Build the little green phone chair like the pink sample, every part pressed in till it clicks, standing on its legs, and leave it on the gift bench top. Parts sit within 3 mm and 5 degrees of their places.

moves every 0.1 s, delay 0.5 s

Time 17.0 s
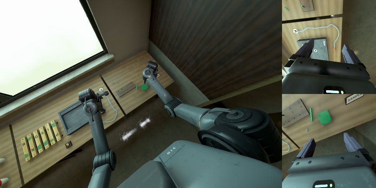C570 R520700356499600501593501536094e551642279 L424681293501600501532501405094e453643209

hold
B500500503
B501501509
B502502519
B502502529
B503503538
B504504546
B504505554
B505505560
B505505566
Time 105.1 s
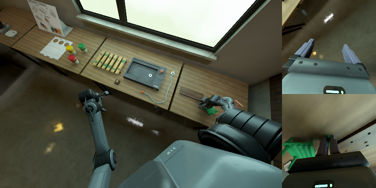C570 R651731306513598511438500578012e628629231 L426685293501600501533501406094e457647209

R471503470e488497469
R472508472500501501500
R479511479
R486512486
R493511493
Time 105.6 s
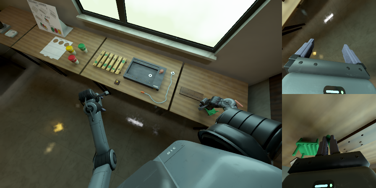C571 R643723300514598511439500579012e625625224 L425684295501600501532501405094e454645211

R498509498
R500506500
R500503500
hold
R500501499500500500500
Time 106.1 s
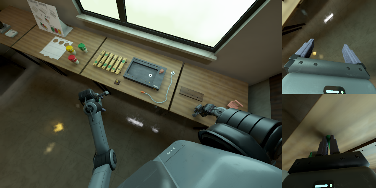C570 R633729288513599511439500579012e622625211 L426685293501600501533501406094e457647209

hold
hold
R500500500500500500518
R500499500
hold
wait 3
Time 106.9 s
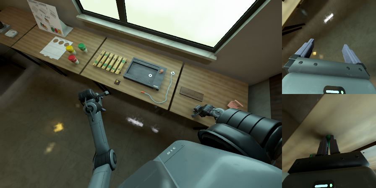C570 R633731288513599511439499579012e621626211 L426685293501600501533501406094e457647209

hold
hold
R501496500500500499500
R502491501501500498500
R505487504503500496500
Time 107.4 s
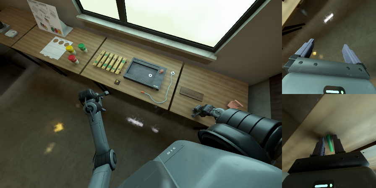C570 R633731288513599511439499579030e621626211 L426685293501600501533501406094e457647209

R509485507505500494500
R511488508505500493500
R511492508505500493500
R507497506504500494500
R504501504
R501501502501500499500
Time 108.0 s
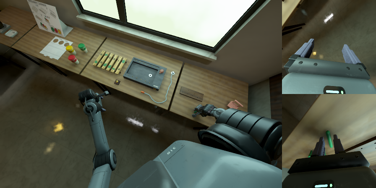C570 R634726289518597514439500579030e621624209 L426685293501600501533501406094e457647209

hold
hold
hold
hold
R500505501
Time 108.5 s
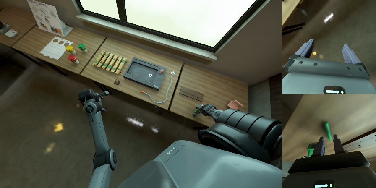C570 R639724292527594520439500579030e623622207 L426685293501600501533501406094e457647209

R500509501
R500513501
R500514500500500500470
R500511499
R500505500
R500502500
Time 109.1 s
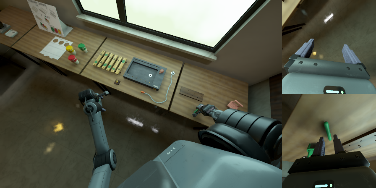C570 R639724292527594521439500579030e622622207 L426685293501600501533501406094e457647209

hold
hold
hold
hold
hold
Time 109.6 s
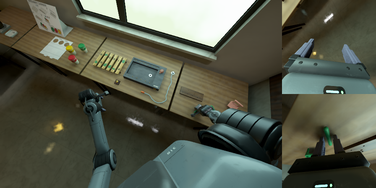C570 R639730292527594521439500579022e622624209 L426685293501600501533501406094e457647209

R500494500e504495499
R502487500
R509478498500501500500
R516471496500504500500e494495486
R527468493500506500500e487501485
R536470492500508500500e483508489
R543474490500510500500e490507497
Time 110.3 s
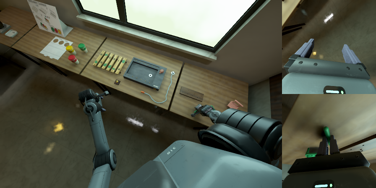C570 R639728292527594521439500579012e622624209 L426685293501600501533501406094e457647209

R544480489500511500500e502500503
R541487490500510500500
R535493492500508500500
R522498495500505500500
R511501497500503500500
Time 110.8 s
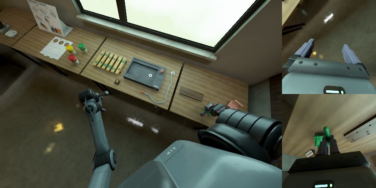C570 R652713289529594518448500585012e618623203 L426685293501600501533501406094e457647209

R504501499
hold
hold
hold
R500503499
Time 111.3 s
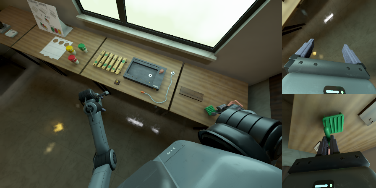C571 R668707285531594514461499592012e618621206 L425684295501600501532501405094e454645211

R501506500
R500508500
R500508500499500499500
R500507500
R500504500
R500502500
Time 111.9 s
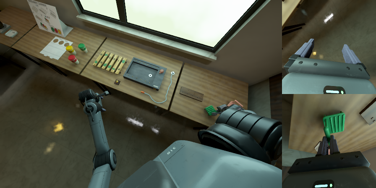C571 R669708285531594513462499593012e618621207 L425684295501600501532501405094e454645211

R500502500
hold
hold
hold
R499502499
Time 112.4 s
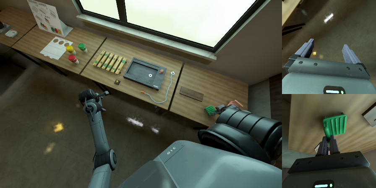C571 R669711285532594512462500593012e618622208 L425684295501600501532501405094e454645211

R498505499500500501500
R497508498
R496510497499500501500
R495513496
R494514495499500502500
R494515495
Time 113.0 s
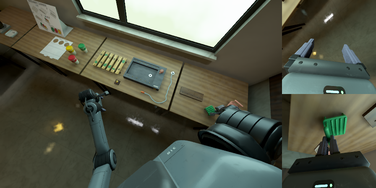C571 R669712284532594512462500593012e618623208 L425684295501600501532501405094e454645211

hold
hold
R497508497500500501514
R500502499500500500500
R500501500
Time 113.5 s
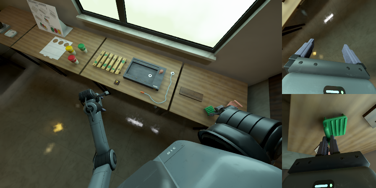C571 R669713284531594513462500593012e617623207 L425684295501600501532501405094e454645211

hold
hold
hold
hold
hold
R500495500
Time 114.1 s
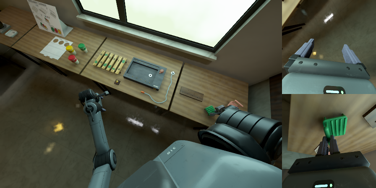C570 R670714284531594513461500592016e620624207 L426685293501600501533501406094e457647209

R500489500
R498481498
R495474497e494499491
R487472493e485504488
R479472489
R473475485e480501482
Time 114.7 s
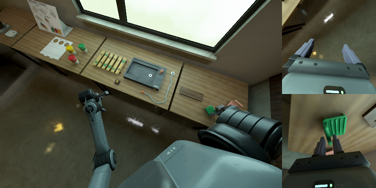C571 R669711285531594513462500593026e618623208 L425683295501600501532501405094e454645211

R473480485e474507484
R478487488e478507489
R486492493
R495496497
R499499499
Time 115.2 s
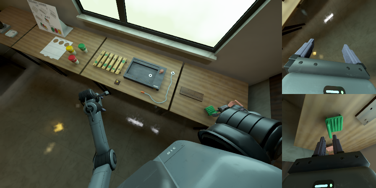C571 R662697281532594513462500592026e613623202 L425683295501600501532501405094e454645211

hold
hold
hold
hold
hold
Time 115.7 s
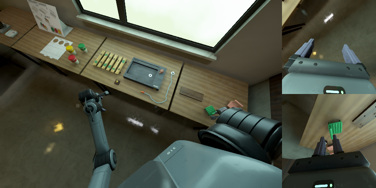C570 R655693276531594513461500592026e607625196 L426685293501600501533501406094e457647209

hold
hold
hold
hold
hold
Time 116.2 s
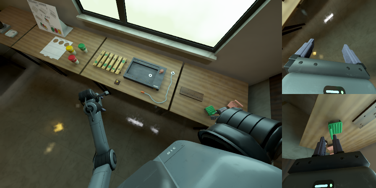C570 R655693276531594513461500592026e607625196 L426685293501600501533501406094e457647209

hold
hold
hold
hold
hold
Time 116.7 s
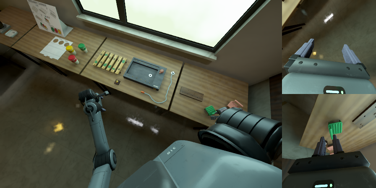C570 R655693276531594513461500592026e607625196 L426685293501600501533501406094e457647209

done
